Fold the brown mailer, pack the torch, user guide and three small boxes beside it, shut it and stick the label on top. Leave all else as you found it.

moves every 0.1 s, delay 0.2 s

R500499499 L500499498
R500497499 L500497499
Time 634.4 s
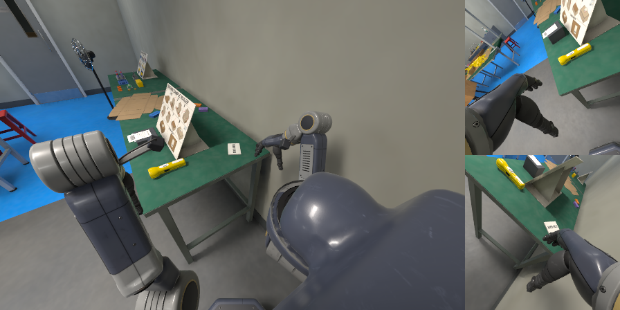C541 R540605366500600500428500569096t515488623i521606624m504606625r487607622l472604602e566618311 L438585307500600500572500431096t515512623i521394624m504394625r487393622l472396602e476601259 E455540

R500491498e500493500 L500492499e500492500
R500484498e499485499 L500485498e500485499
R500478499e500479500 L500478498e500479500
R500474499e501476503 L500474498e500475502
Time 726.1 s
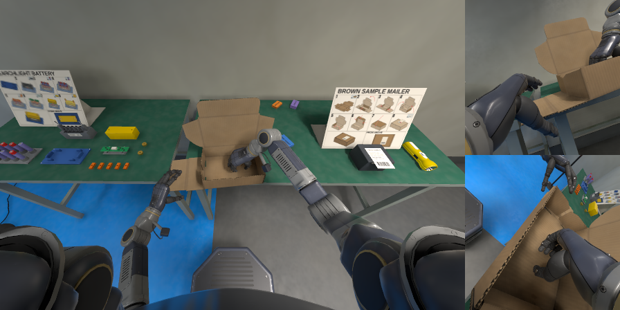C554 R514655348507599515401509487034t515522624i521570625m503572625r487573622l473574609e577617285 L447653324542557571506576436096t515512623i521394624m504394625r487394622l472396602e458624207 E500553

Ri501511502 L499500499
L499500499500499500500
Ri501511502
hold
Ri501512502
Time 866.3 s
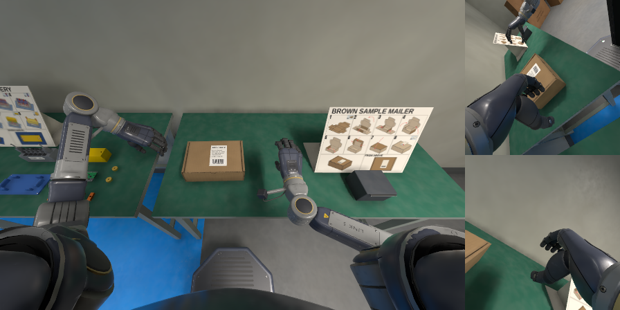C554 R548617341499564577500423564060t515509625i521584626m504584625r487585621l473587609e620601250 L426617340502599515400501510061t515491625i521416625m504416625r488415622l472413609e400599272 E500553

L501500499
hold
hold
R500498498 L499500499
hold
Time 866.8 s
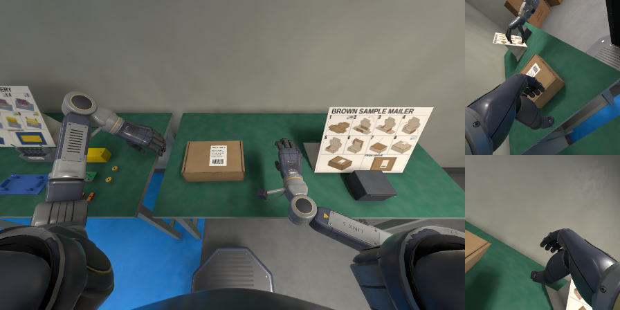C554 R548617341499564577500423564060t515509625i521584626m504584625r487585621l473587609e620601249 L426617340502599515400500510061t515491625i521416625m504416625r488415622l472413609e400599271 E500553

hold
R500500499
hold
hold
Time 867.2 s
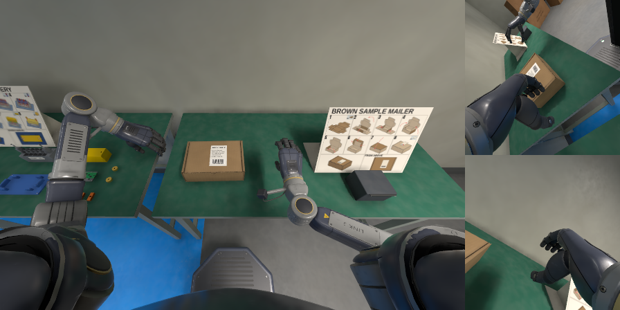C554 R548617341499564577500423564060t515509625i521584626m504584625r487585621l473587609e620601249 L425617340502599515400500510061t515491625i521416625m504416625r488415622l472413609e400599271 E500553

hold
hold
hold
hold
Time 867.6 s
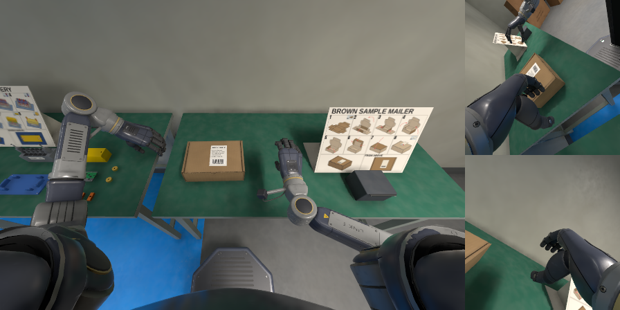C554 R548617341499564577500423564060t515509625i521584626m504584625r487585621l473587609e620601249 L425617340502599515400500510061t515491625i521416625m504416625r488415622l472413609e400599271 E500553

hold
hold
hold
hold
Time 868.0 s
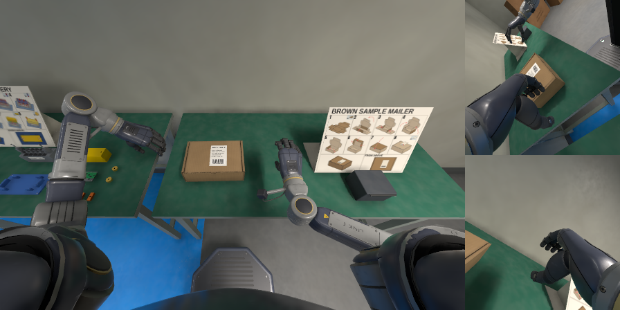C554 R548617341499564577500423564060t515509625i521584626m504584625r487585621l473587609e620601249 L425617340502599515400500510061t515491625i521416625m504416625r488415622l472413609e400599271 E500553

done
